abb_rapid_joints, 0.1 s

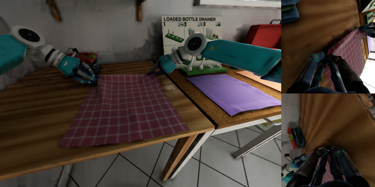R joints 38 37 -34 86 -114 50 23, 582 -158 788, 46 59 -66, -85 6 -53, 0, tips 0 -6 126, 7 0 125, 0 6 128, -6 0 128. L joints 46 18 -14 63 67 -81 133, 580 118 789, 10 -69 -72, 39 -64 66, 0, tips 0 6 126, 8 0 124, 0 -8 125, -6 0 128. Torso joints 391. Base. Head -11 37. Camera 163 -17 996, 78 -16 -61, -20 -98 0
T_ROB_R: MoveAbsJ [37.9,37.1,-34.4,86.3,-113.6,50.1,22.7], vmax, fine, tool0;
T_ROB_R: g_MoveTo 0.0;
T_ROB_R: Set_thumb [0.0,-5.7,125.8];
T_ROB_R: Set_index [6.6,0.0,124.9];
T_ROB_R: Set_middle [0.0,6.5,127.8];
T_ROB_R: Set_ring [-6.3,0.0,127.8];
T_ROB_L: MoveAbsJ [46.0,18.2,-14.1,63.1,67.2,-81.2,133.5], vmax, fine, tool0;
T_ROB_L: g_MoveTo 0.3;
T_ROB_L: Set_thumb [0.0,5.9,126.1];
T_ROB_L: Set_index [7.9,0.0,123.6];
T_ROB_L: Set_middle [0.0,-7.8,124.9];
T_ROB_L: Set_ring [-5.7,0.0,127.7];
Set_torso [391.0];
Set_base [0.0,0.0,0.0];
Set_head [-11.4,37.2];

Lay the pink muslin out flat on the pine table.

T_ROB_R: MoveAbsJ [38.1,37.3,-34.3,86.5,-113.6,50.4,23.0], vmax, fine, tool0;
T_ROB_R: g_MoveTo 8.5;
T_ROB_R: Set_thumb [0.0,-17.7,122.8];
T_ROB_R: Set_index [17.6,0.0,121.9];
T_ROB_R: Set_middle [0.0,16.5,123.8];
T_ROB_R: Set_ring [-16.3,0.0,123.8];
T_ROB_L: MoveAbsJ [46.2,18.3,-14.0,63.3,67.3,-81.4,133.7], vmax, fine, tool0;
T_ROB_L: g_MoveTo 11.1;
T_ROB_L: Set_thumb [0.0,17.9,124.1];
T_ROB_L: Set_index [17.9,0.0,122.6];
T_ROB_L: Set_middle [0.0,-17.8,122.9];
T_ROB_L: Set_ring [-16.7,0.0,123.7];
Set_base [0.1,0.0,0.0];
